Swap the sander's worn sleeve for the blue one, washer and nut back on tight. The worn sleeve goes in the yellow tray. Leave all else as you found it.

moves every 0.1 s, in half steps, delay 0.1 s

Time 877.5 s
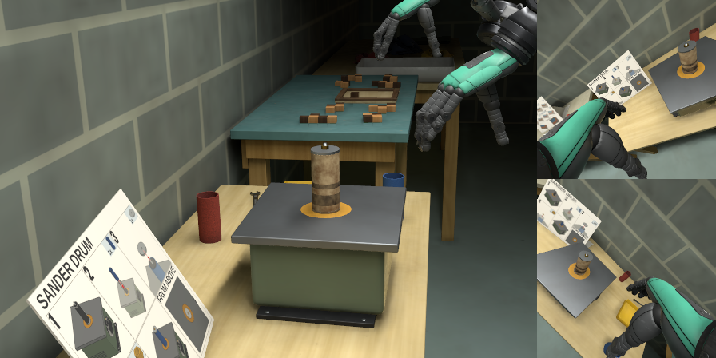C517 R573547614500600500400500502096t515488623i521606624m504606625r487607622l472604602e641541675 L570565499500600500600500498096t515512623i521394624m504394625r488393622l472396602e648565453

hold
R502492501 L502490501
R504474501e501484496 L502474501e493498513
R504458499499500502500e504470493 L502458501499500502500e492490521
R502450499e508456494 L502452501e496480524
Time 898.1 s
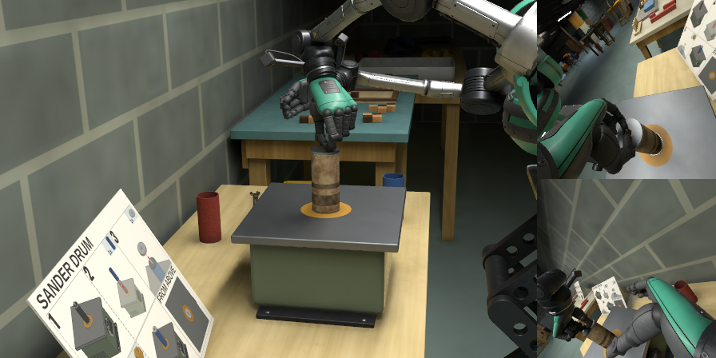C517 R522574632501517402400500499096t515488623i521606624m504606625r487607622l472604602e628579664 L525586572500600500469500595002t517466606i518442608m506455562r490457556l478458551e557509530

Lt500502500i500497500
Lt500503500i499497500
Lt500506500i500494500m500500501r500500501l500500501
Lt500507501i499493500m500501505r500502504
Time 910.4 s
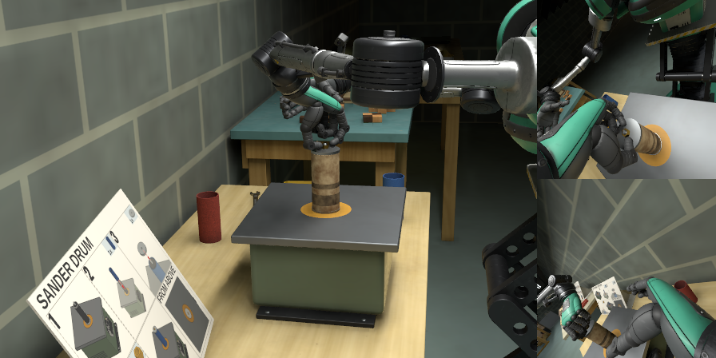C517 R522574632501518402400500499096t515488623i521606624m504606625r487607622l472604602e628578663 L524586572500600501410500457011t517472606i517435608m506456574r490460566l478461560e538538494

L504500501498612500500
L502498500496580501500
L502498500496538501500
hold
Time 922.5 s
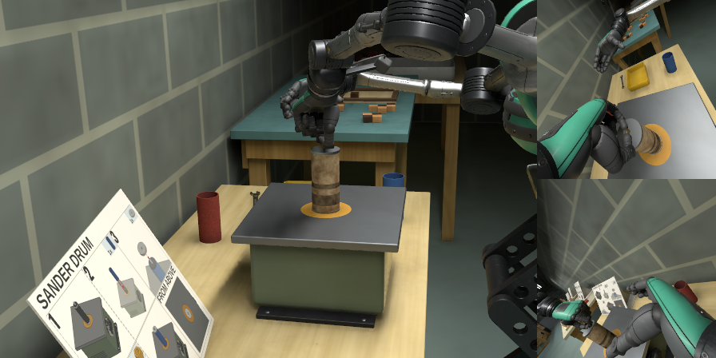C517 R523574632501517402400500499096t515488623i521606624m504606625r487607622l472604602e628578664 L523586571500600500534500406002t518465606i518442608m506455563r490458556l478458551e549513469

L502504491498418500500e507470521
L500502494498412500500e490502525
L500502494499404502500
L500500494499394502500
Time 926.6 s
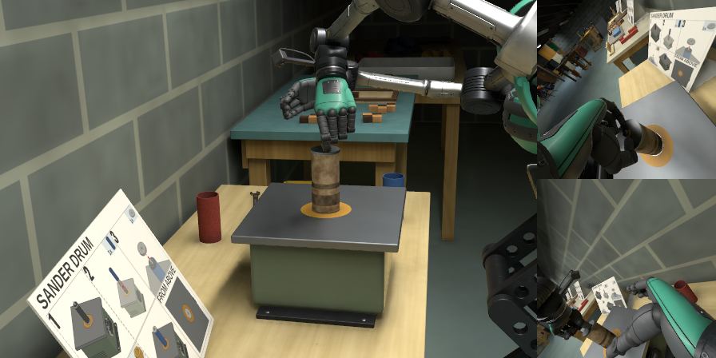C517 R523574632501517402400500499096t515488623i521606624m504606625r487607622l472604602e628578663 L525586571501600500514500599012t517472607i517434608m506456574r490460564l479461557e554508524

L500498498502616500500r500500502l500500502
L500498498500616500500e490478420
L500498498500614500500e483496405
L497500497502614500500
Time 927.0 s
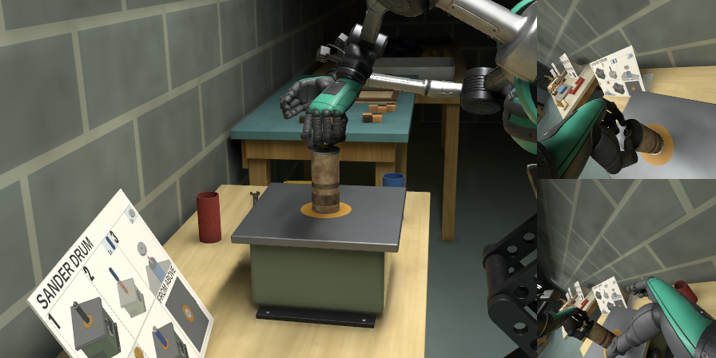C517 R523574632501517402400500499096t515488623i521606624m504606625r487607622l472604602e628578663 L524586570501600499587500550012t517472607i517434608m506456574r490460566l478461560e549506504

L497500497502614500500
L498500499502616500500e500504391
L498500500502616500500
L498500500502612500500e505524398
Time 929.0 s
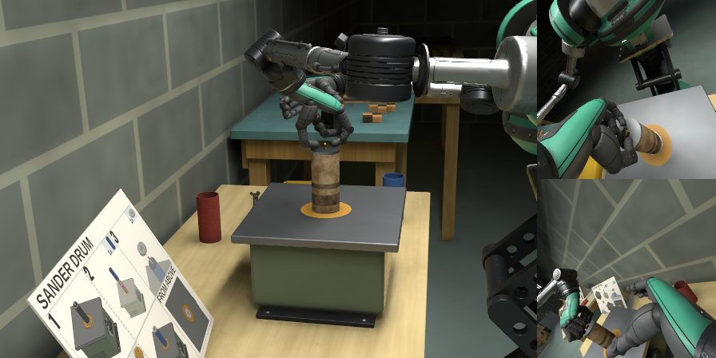C517 R522573632501518402400500499096t515488623i521606624m504606625r487607622l472604602e628578663 L524586572500600501400501496012t517472607i517434608m506456574r490460566l478461560e539537502

L502498501496558501500
L500500498496520501500
hold
L500500498
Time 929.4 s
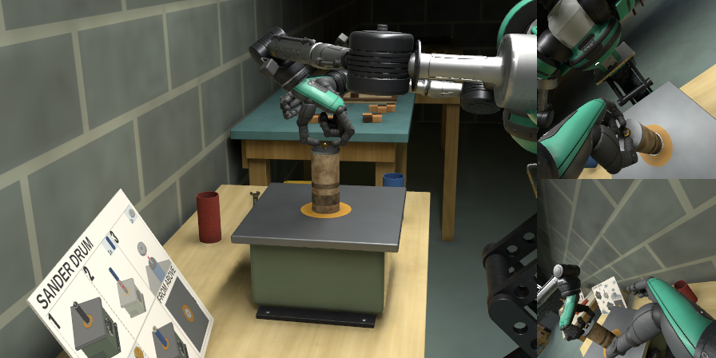C517 R522574632501517402400500499096t515488623i521606624m504606625r487607622l472604602e628578663 L524586572501600500402501521012t517472607i517434608m506456574r490460566l478461560e540537509

L500498500t500498500i500502500
Lt500495500i501505500
hold
Li501505500
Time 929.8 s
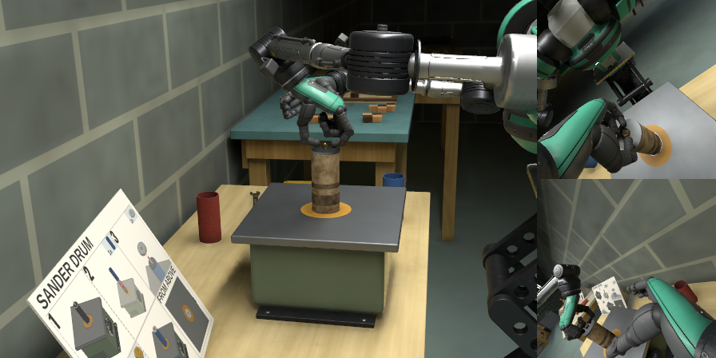C517 R522574632501517402400500499096t515488623i521606624m504606625r487607622l472604602e628578663 L524586572501600500402501521008t517469607i518437608m506456574r490460566l478461560e540537509

Lt500498500i500505500
Li500505500
Lt500498500i500505500
Lt501500499i501503498
Lt501496497i501505496m500500497r500500498l501500498
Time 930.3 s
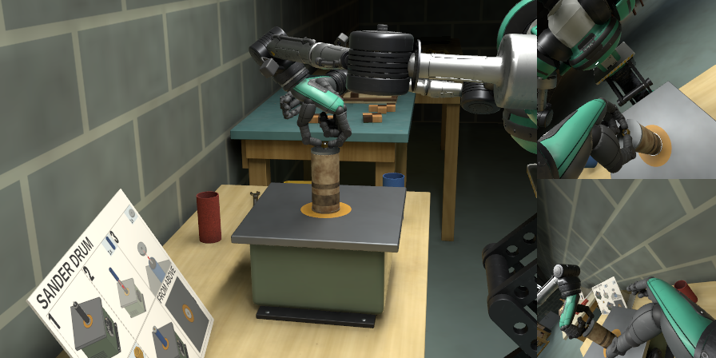C517 R523574632501518402400500499096t515488623i521606624m504606625r487607622l472604602e628578663 L524586571500600500402500521003t517467607i518442609m506456574r490460566l478461560e540537509

Lt501492495i502508494r500500497
L500500500500498500500m500500497l501499497
L498500500500464502500t501492497i502510495m500500497r500500497e493494473
L498500499500422502500m500500497r500500497l501500498
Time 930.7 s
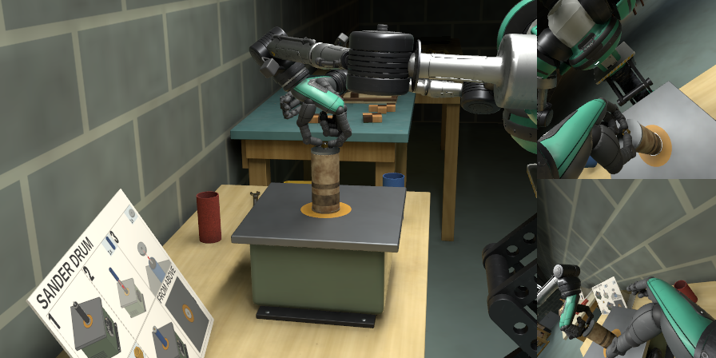C517 R522574632501517402400500499096t515488623i521606624m504606625r487607622l472604602e628578663 L524586572500600500402500519002t518466606i519442608m506456571r490460563l479460557e540537509

L496500499500392502500m500500497l500500498e489496400
L495500497502384500500t500492496m500500497r500500497l500500498
L495500497502382500500e506490383
L495502495502382500500m500500497r500499497l500499498
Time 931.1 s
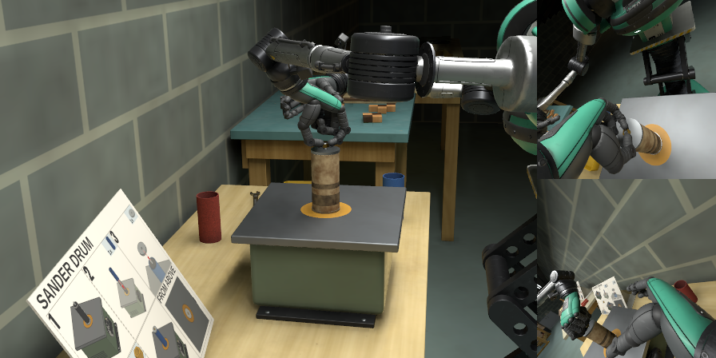C517 R523574632501517402400500499096t515488623i521606624m504606625r487607622l472604602e628579664 L524586572499600500414499450002t518466606i519442608m507456567r490460560l479460555e539536493

L497502495500382500500e524466397
L496502493500384500500
Re500502500 L499502494502392500500m500499498r500499498l500499498e531442435
L498502492502402500500e533426459
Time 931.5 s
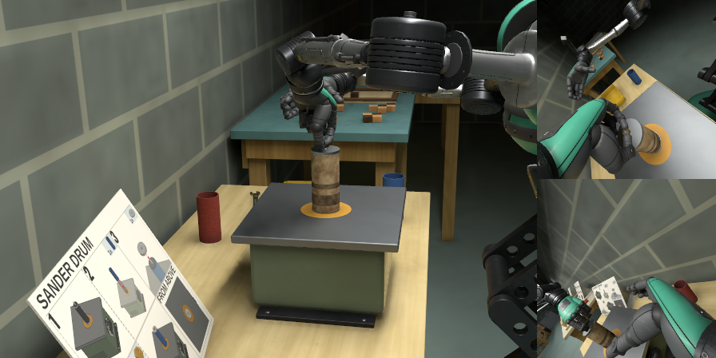C517 R523574632501517402400500499096t515488623i521606624m504606625r487607622l472604602e628579663 L523585572500600499485499401002t518466606i519442608m507456564r490459557l478459552e544527470

L498502492502408500500e533414484
L500502492500414500500t500493497r499499499e532412504
L500502492500420500500e527426518
L500504492498420500500e511460520
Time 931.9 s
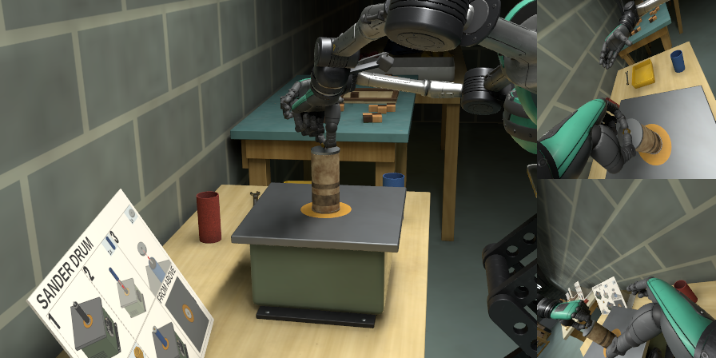C517 R523574633501517402400500499096t515488623i521606624m504606625r487607622l472604602e628579663 L523585571500600500543500410002t518465606i519442609m507455563r490458556l478458551e550511470

L502504491498412500500e493498522
L502502491499402502500e487500538
L502502493499392502500e488486567
L502502493499386502500
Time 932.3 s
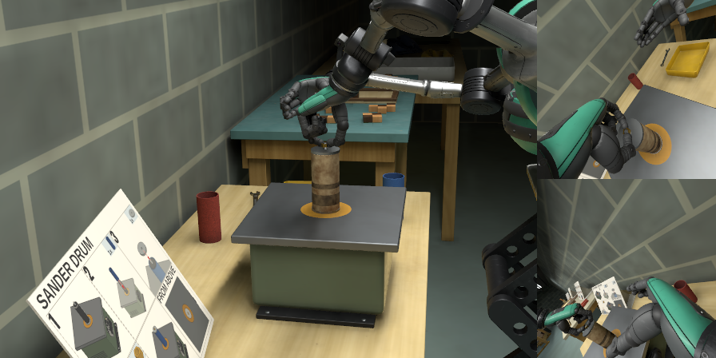C517 R522574632501517402400500499096t515488623i521606624m504606625r487607622l472604602e628579663 L523585571500600500584500446002t519465606i519441609m507455563r490458556l478458551e549510474

L503502495498382500500i502512493r500499500e496478606
L503502495498382500500
L503502497498384500500e502498609
L504502499498384500500
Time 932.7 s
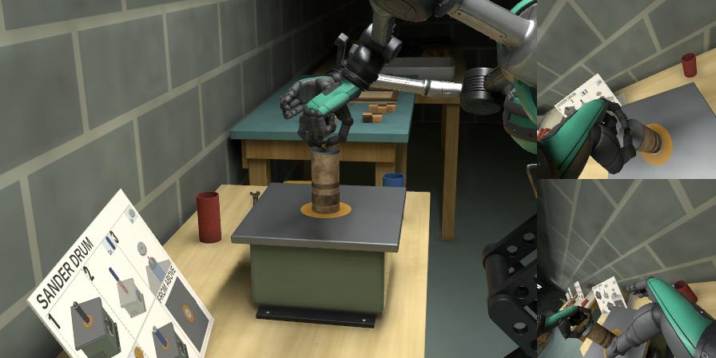C517 R523574632501517402400500499096t515488623i521606624m504606625r487607622l472604602e628578663 L524585570501600501597499523002t518466606i521443608m507455563r490457556l478458551e548506493

L502502500496384501500
L502502501496384501500e507524587
L500502502498384500500
L501500504500386500500
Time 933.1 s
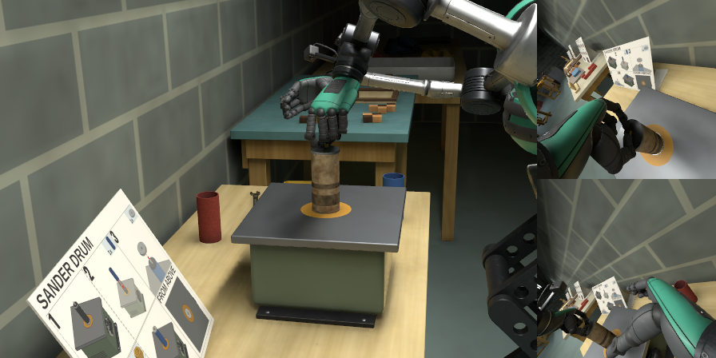C517 R523574632501517402400500499096t515488623i521606624m504606625r487607622l472604602e628579663 L525585571500600500551500586002t518466606i521443608m507455563r490457556l478458551e549510512

L500502502500400500500
L500504502498418499500e520502547
L500504500498428499500e553458565
L499496502500446500500e559450562
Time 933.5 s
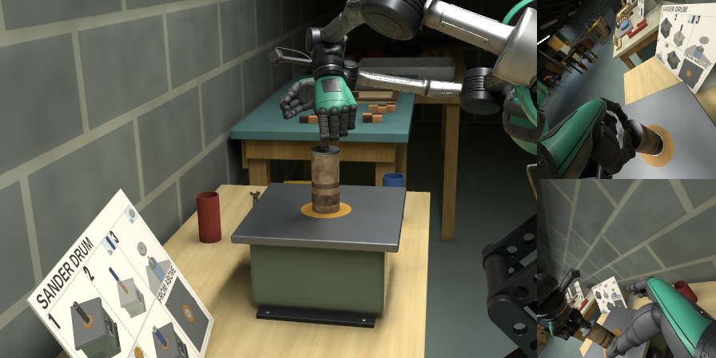C517 R522574632501518402400500499096t515488623i521606624m504606625r487607622l472604602e628579663 L525585571501600499488501599002t517466606i521443608m507455563r490457556l478458551e550515522

L496490501502472501500
L498484499t502492497
L498480499
L498478500500500500500
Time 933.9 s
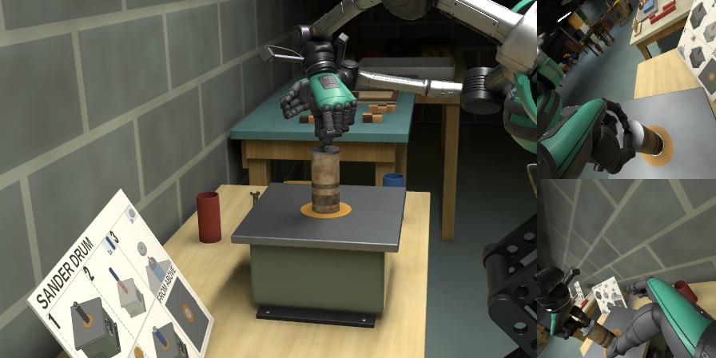C517 R523574632501518402400500499096t515488623i521606624m504606625r487607622l472604602e628578663 L525583571500600500470500595002t518466607i521443608m507455563r490457556l478458551e557508529

L500480502
L502486501
Lt501490495i499508495
L500498498
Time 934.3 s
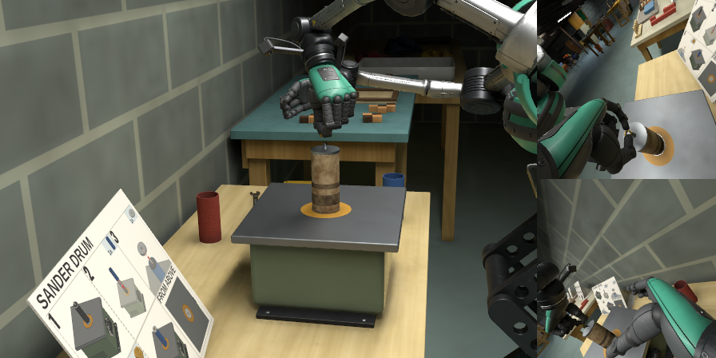C517 R523574632501517402400500499096t515488623i521606624m504606625r487607622l472604602e628578663 L525580572500600500470500595002t518467608i521445607m507455563r490457556l478458551e558507528

hold
Lt502489493i501506497
hold
hold
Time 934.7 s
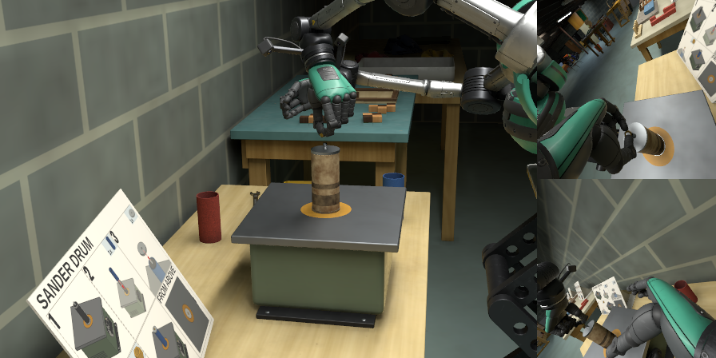C517 R522574632501517402400500499096t515488623i521606624m504606625r487607622l472604602e628578663 L525580571500600500470500595003t518468609i519446606m507455563r490457556l478458551e558507528

L502500500
hold
Li501505499
L500500500
Lt501488492
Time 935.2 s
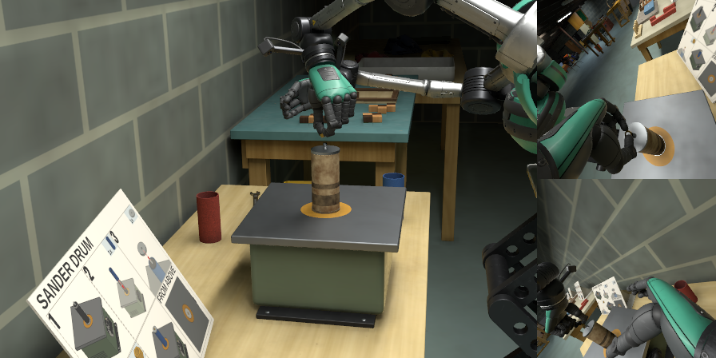C517 R522574632501517402400500499096t515488623i521606624m504606625r487607622l472604602e628578663 L525580572500600500470500595003t519468608i519445606m507455563r490457556l478458551e558507528

hold
L500500500500506500500
L501500498500534500500e492498484
L501500498500562500500t501491495i501509495e482498467
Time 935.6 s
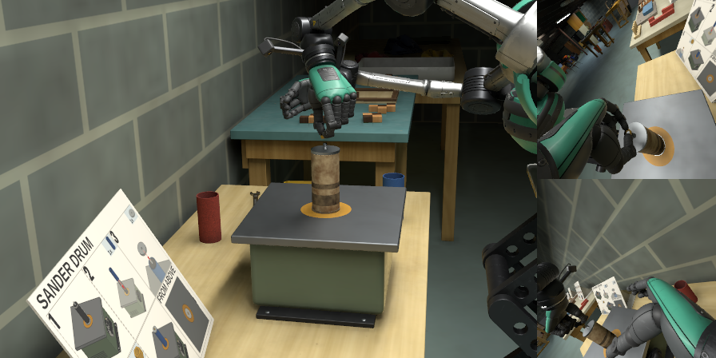C517 R522574632501517402400500499096t515488623i521606624m504606625r487607622l472604602e628578663 L525580572500600500473500596002t519466607i519443609m507455563r490457556l478458551e558507528

L501500498500576500500e474502455
L500498498500578500500e473504449
L500500498500578500500e477502450
L499498496500572500500
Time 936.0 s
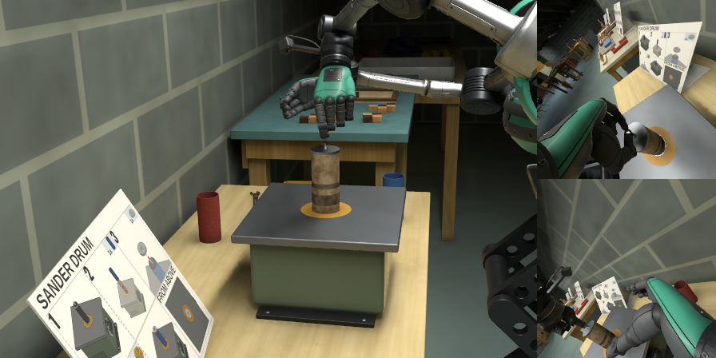C517 R522574632501517402400500499096t515488623i521606624m504606625r487607622l472604602e628578663 L525580571500600500525500597002t519466607i518443609m507455563r490457556l478458551e553507520

L499498488500550500500
L498498474500530500500e490492453
L493500454500526500500
L488500437500532500500
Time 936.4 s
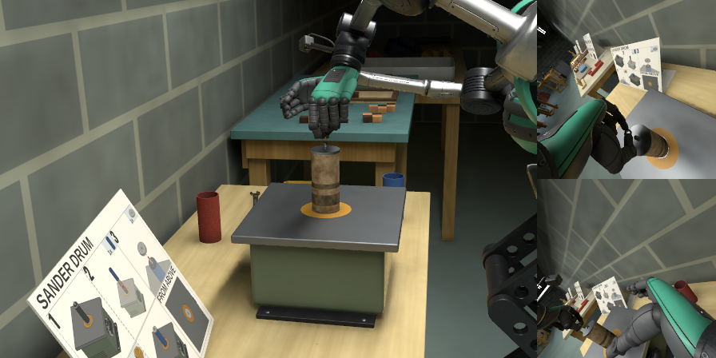C517 R523574632501517402400500499096t515488623i521606624m504606625r487607622l472604602e628578663 L524580568500600500555500584002t519466607i518443609m507455563r490457556l478458551e551505511

L486500427500536500500
L488500427500536500500
L489506433500536500500
L491516440500538498500e508498418
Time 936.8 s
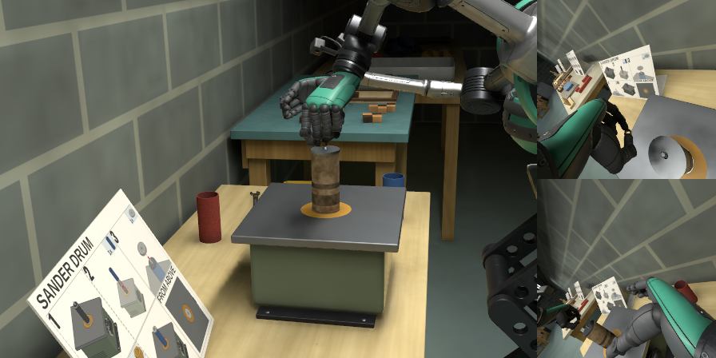C517 R522574632501517402400500499096t515488623i521606624m504606625r487607622l472604602e628578663 L521580554500600500574500567002t519466607i518443609m507455563r490457556l478458551e550503494

L492532452500538498500e508502432
L495548464500536500500t499491495i502509494
L497566480500536500500
L498582492500538500500
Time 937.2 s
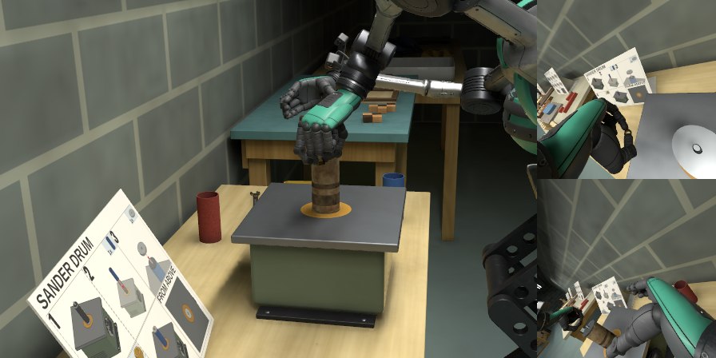C517 R523573632501518402400500499096t515488623i521606624m504606625r487607622l472604602e628578663 L520590544500600500590500543002t519466607i518443609m507455563r490457556l478458551e550505479

L500592498500538500500e475556482
L502592500502536500500e472574472
L502582500502530500500e476576469
L500566500502522501500e482568478
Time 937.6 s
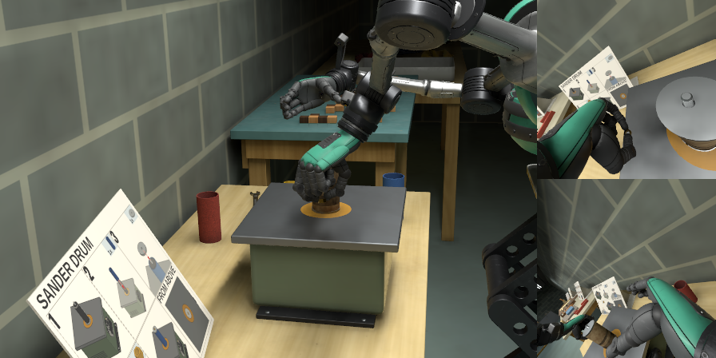C517 R522574632501517402400500499096t515488623i521606624m504606625r487607622l472604602e628578663 L520606544501600500598499522002t518466606i518443609m507455563r490457556l478458551e546514476

L500546500500514502500e488552484
L500532500e490536492
L500524500
L500520500
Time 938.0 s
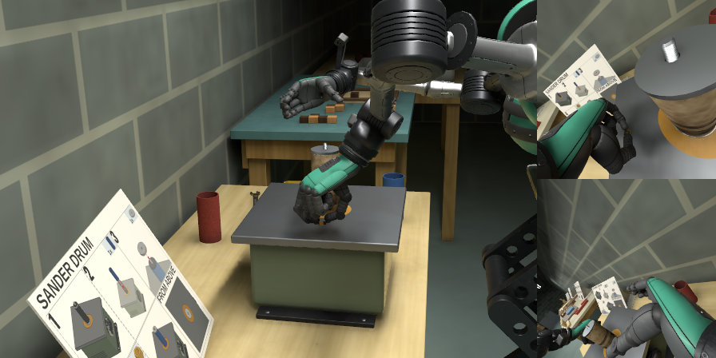C517 R522573632501518402400500499096t515488623i521606624m504606625r487607622l472604602e628578663 L520615544500600499599500513002t518466606i518443609m507455563r490457556l478458551e544525472

L500512500
hold
hold
Lt500494497i501507496
Lt500498499i500502499
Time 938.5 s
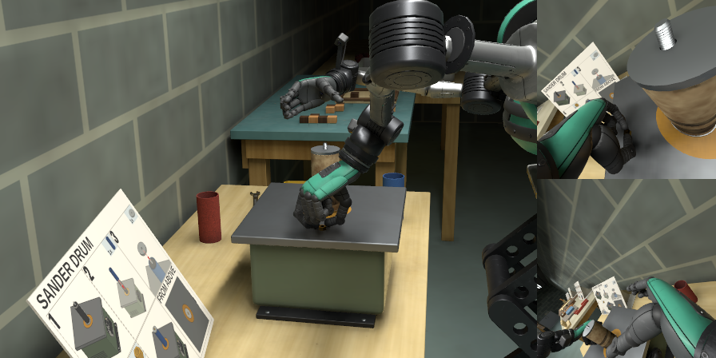C517 R523574632501518402400500499096t515488623i521606624m504606625r487607622l472604602e628578663 L519617544500600500599500513002t518466606i518443609m507455563r490457556l478458551e543527473

Lt500501500i500499500
Lt500502500
Lt500503500i500498500
Lt500503500i500497500
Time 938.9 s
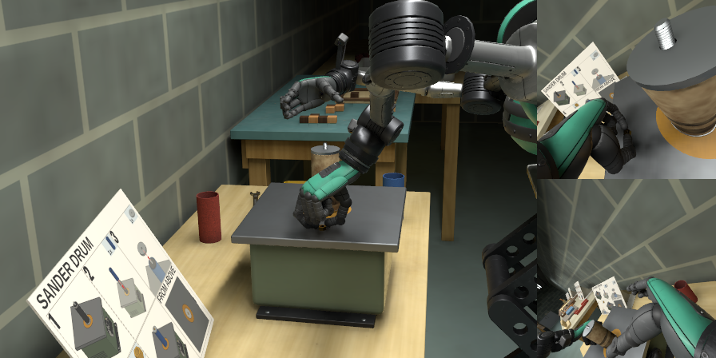C517 R522574632501517402400500499096t515488623i521606624m504606625r487607622l472604602e628579663 L520617544500600500599500513003t518467606i518442608m507455563r490457556l478458551e543527473

Lt500506501i499492500m500501502r500501502l500501501
Lt500506500i499492499m500501506r500502504l501502503
Lt499504500m500502507r500501503l501502506
Lm500501507r500501506l500500504
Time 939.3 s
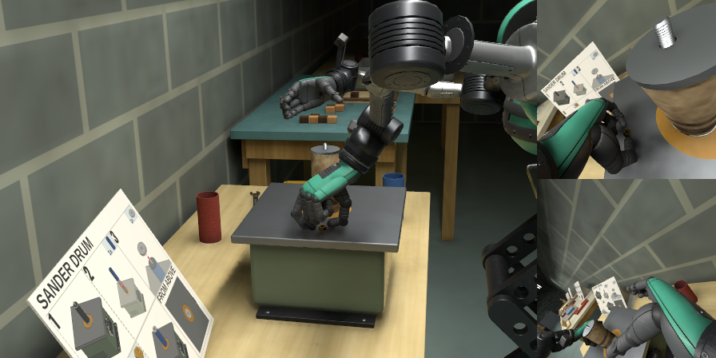C517 R522574632501517402400500499096t515488623i521606624m504606625r487607622l472604602e628579663 L519617544500600500599500513012t518473607i518435608m507456565r490458558l478459552e543527473

L500496500m500500506l500500503
L500488500r500501505l500500502
L500476500r500501503
L500460500r500500502l500500502
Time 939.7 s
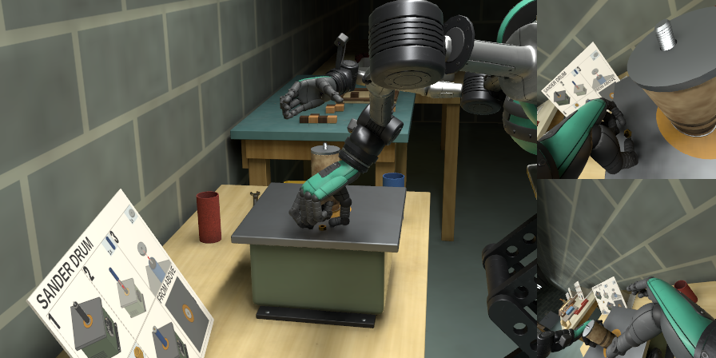C517 R522574632501517402400500499096t515488623i521606624m504606625r487607622l472604602e628579663 L519616544500600500599500513015t517474606i517432607m507457573r490459564l478460557e543527473

L500444502
L499426504r500500501e516462488
L498410507l501501501e519456485
L498400507e522454482
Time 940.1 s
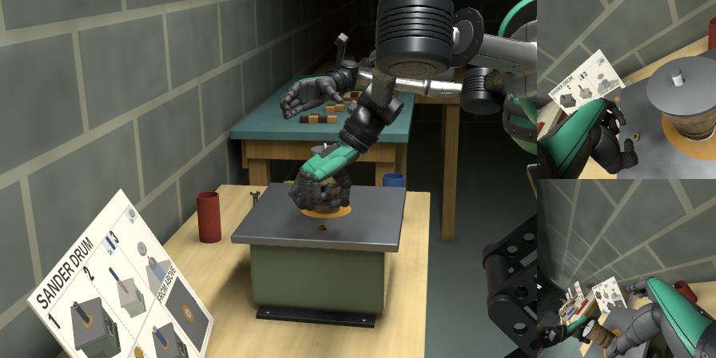C517 R522574632501517402400500499096t515488623i521606624m504606625r487607622l472604602e628578663 L519606545500600500599500513015t517474606i517432607m507457574r490460566l478460559e545522470

L497400505e523460484
L497408505e521464486
L497420505e518470489
L499444504
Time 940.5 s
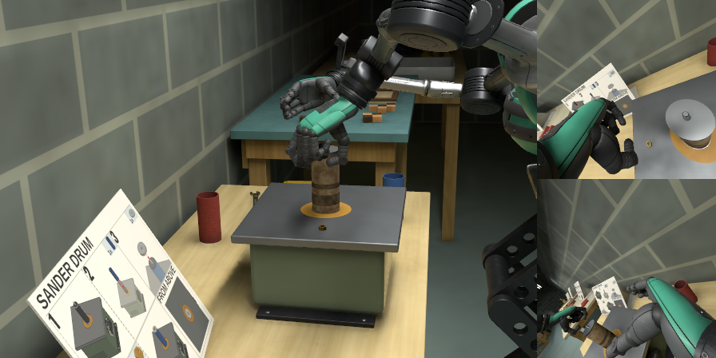C517 R523574632501517402400500499096t515488623i521606624m504606625r487607622l472604602e628579663 L519586546500600500599500513015t517474606i517432607m507457574r490460566l479461560e550514467

L499466502
L500484502
hold
hold
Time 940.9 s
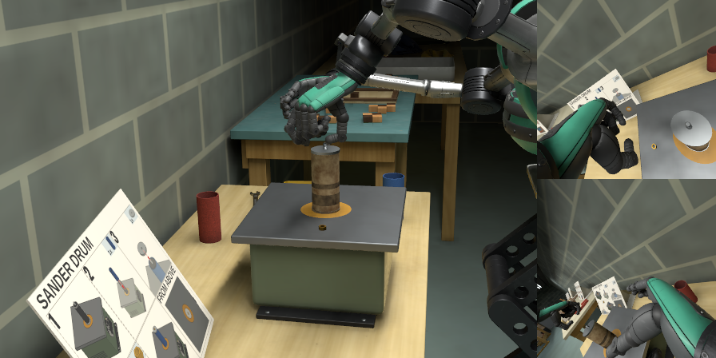C517 R522574632501517402400500499096t515488623i521606624m504606625r487607622l472604602e628578663 L519578546500600500599500513015t517474606i517432607m507457574r490460566l479461560e551511466

hold
Lt501500502i500498503m500500502
Lt501507510i500490512m499498514
Lt502521517i502476517m498488534
Lt501530516i503468513m499458547
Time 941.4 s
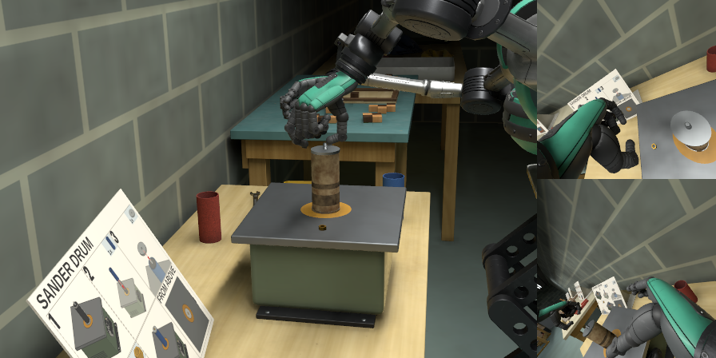C517 R522574632501517402400500499096t515488623i521606624m504606625r487607622l472604602e628578663 L519578546500600500599500513022t518478612i517426616m506457582r490460566l479461560e551511466

Lt499530507i505476505m500445536
Lt497519500i505489500m502450517
Lt497509498i504495499m502472502
hold
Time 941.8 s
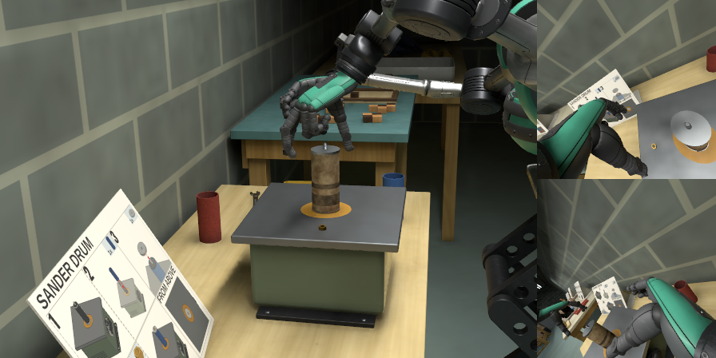C517 R522574632501517402400500499096t515488623i521606624m504606625r487607622l472604602e628578663 L519578546500600500599500513096t517510624i522397625m506400626r490460566l479461560e551511466

hold
L501498512t499495501i500508501m500506500
L505496528500498500500t500490501i500512501m500512500
L510494555500496500500t500488501i500512501m500512500
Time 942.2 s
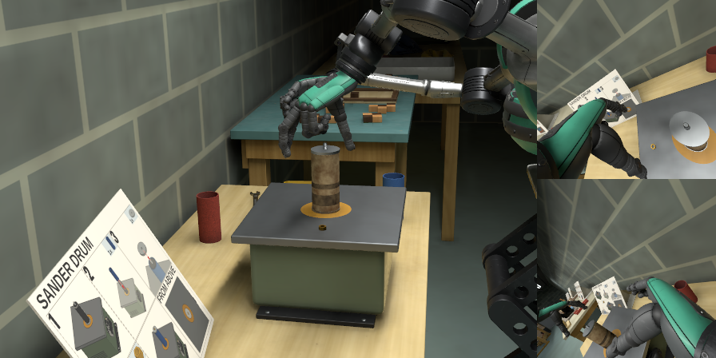C517 R522574632501518402400500499096t515488623i521606624m504606625r487607622l472604602e628578663 L519578549500600500599500514091t515507624i524402626m507400625r490460566l479461560e550510469

L516492579500496500500t500494500i500504500m500505500e482486583
L517490593500494500500t500495500i500503500m500504500e485482597
L516490591t500495501i500502500m500503500r500500499e491486595
L513492569500496500500t500484501i500508501m500509500r500500497l500499498
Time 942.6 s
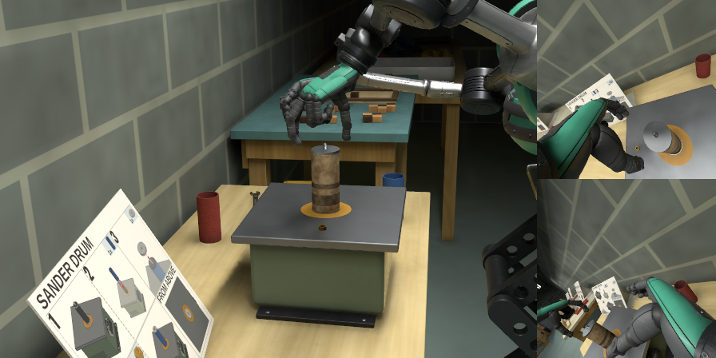C517 R522574632501517402400500499096t515488623i521606624m504606625r487607622l472604602e628579663 L522576563500600500599500517077t515499624i524408626m507407625r490460566l479461560e548508482

L509496545t500497500i500501500m500501500r500500499l500499500
L505498519t500489500i500505500m500505500r500499499l500500499
Lt500508499i500497499m500496500r500500502l500500501
hold
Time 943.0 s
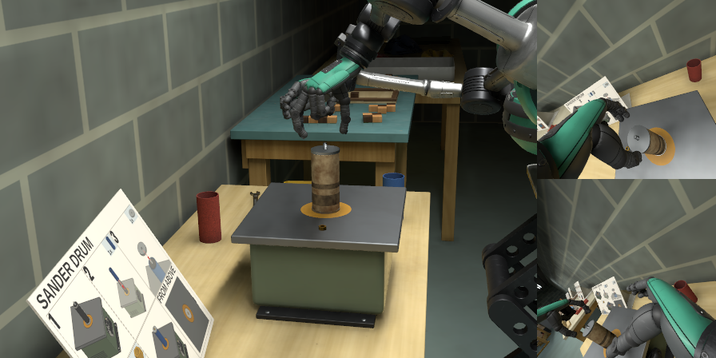C517 R522574632501518402400500499096t515488623i521606624m504606625r487607622l472604602e628578663 L524575572501600499598500518062t515489625i524412626m507412625r490460565l479461559e547507493

Lr500500501
L500498500i500498500
hold
hold
L500498500
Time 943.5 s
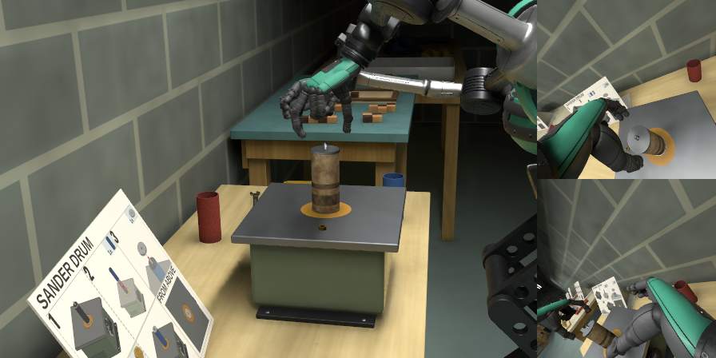C517 R522574632501517402400500499096t515488623i521606624m504606625r487607622l472604602e628578663 L524575572500600500598500518074t515498624i524408625m507409625r490460566l478460559e547507493

hold
L500498500
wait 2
L500512500
L502526500
L502536500
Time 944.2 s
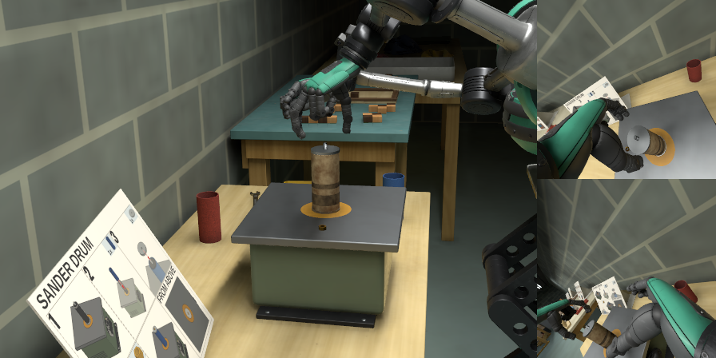C517 R522574632501518402400500499096t515488623i521606624m504606625r487607622l472604602e628578663 L524577572500600500598500518074t515498624i524408625m507409625r490460566l478460559e547508493

L502536500
L502532500
L502524500
L500514500
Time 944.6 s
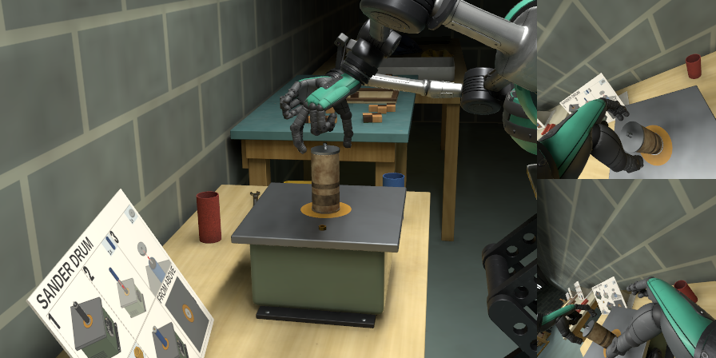C517 R522574632501517402400500499096t515488623i521606624m504606625r487607622l472604602e628578663 L524583572500600500598500518074t515498624i524408625m507409625r490460566l478460559e546510494

hold
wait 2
Lt500494500i500505500m500505500
hold
Li500505500m500505500
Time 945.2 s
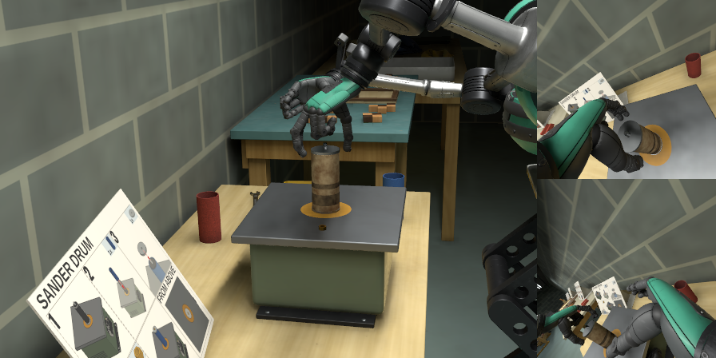C517 R522574632501518402400500499096t515488623i521606624m504606625r487607622l472604602e628578663 L524585572500600500598500518073t515497624i524409625m507409625r490460566l478460559e545511494

Lt500495500i500505500m500505500
Lt500495500i500505500m500505500
Li500505500m500505500
Lt500496500i500505500m500505500
